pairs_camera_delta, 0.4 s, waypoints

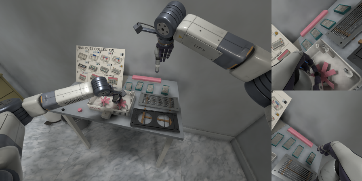R 111 -129 520, 0 76 65, 23 -63 74, 96, tips 15 -12 123, 21 106 124, 4 106 125, -13 107 122, -28 104 102. L -106 71 667, 0 76 65, -35 61 -71, 4, tips 18 -33 107, 19 -58 108, 6 -45 65, -10 -42 57, -22 -41 52. Base. Head 13 40. Camera 539, 0 -76 -65

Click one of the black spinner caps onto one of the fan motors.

L: position x=+0 y=+6 z=+5 grip=-3 thumb thumb_x=+0 thumb_y=-3 thumb_z=-2 index index_x=+0 index_y=+4 index_z=-1 middle middle_x=+0 middle_y=+0 middle_z=+0 ring ring_x=+0 ring_y=+1 ring_z=+1 little little_x=+0 little_y=+0 little_z=+0 | base forward=+0 left=+0 turn_left=+0.0
